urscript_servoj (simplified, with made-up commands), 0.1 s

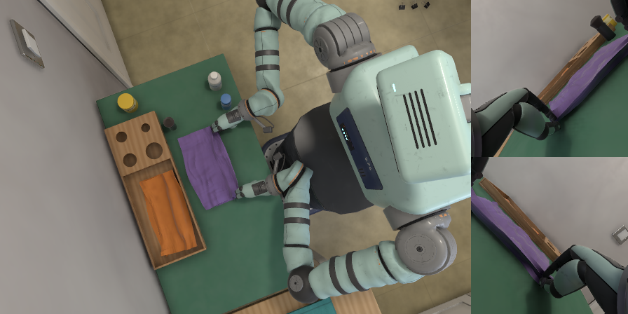R joints 13 60 -62 131 -12 -82 117, 367 -221 16, 47 -1 -88, 88 -2 47, 0, tips 13 32 103, 14 45 103, 5 38 54. L joints 61 19 -101 112 36 -132 161, 372 -12 16, 46 -2 -89, -89 2 -46, 0, tips 13 -31 104, 14 -43 104, 6 -37 54. Torso joints 279. Base. Camera 386 -3 1165, -4 -10 -99, -93 36 0
right: servoj([0.2232, 1.0426, -1.0797, 2.2933, -0.2144, -1.4349, 2.0378])
right: rq_move(255)
right: set_thumb([0.013, 0.032, 0.103])
right: set_index([0.014, 0.045, 0.103])
right: set_middle([0.005, 0.038, 0.054])
left: servoj([1.0561, 0.3307, -1.7607, 1.9588, 0.6331, -2.3090, 2.8055])
left: rq_move(255)
left: set_thumb([0.013, -0.031, 0.104])
left: set_index([0.014, -0.043, 0.104])
left: set_middle([0.006, -0.037, 0.054])
set_torso([0.279])
set_base([0.000, 0.000, 0.0000])

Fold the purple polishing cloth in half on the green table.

right: servoj([0.2236, 1.0429, -1.0797, 2.2924, -0.2141, -1.4339, 2.0380])
right: rq_move(204)
right: set_thumb([0.013, 0.019, 0.105])
right: set_index([0.013, 0.060, 0.105])
right: set_middle([0.005, 0.037, 0.061])
left: servoj([1.0398, 0.3340, -1.7474, 1.9580, 0.6136, -2.3005, 2.7818])
left: rq_move(205)
left: set_thumb([0.013, -0.018, 0.105])
left: set_index([0.012, -0.061, 0.106])
left: set_middle([0.006, -0.036, 0.061])
set_base([0.000, 0.000, -0.0002])
